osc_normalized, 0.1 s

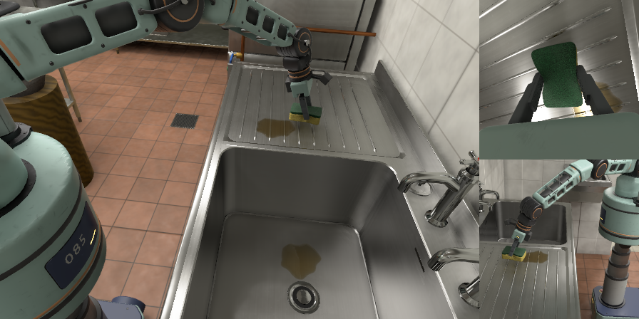R 640 536 938, 35 0 -94, -19 -98 -7, 51. Camera 481 -295 1448, -4 75 -66, 99 10 5

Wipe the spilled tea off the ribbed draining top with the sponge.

[-0.062, 0.030, -0.022, -0.025, -0.004, 0.061, -0.25]
